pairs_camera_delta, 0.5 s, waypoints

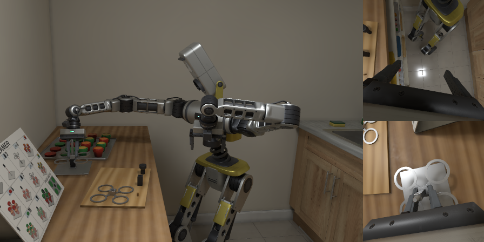R -516 159 1477, 5 98 -19, -99 1 -17, 24. L 103 107 1248, 2 78 63, 99 7 -12, 110. Base. Camera 607, 4 -97 -24

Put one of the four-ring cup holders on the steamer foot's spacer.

R: position x=+0 y=+1 z=+0 rotation rx=+0.1 ry=+0.0 rz=+0.0 grip=+40 | L: position x=+0 y=+0 z=+0 | base forward=+0 left=+0 turn_left=+0.0
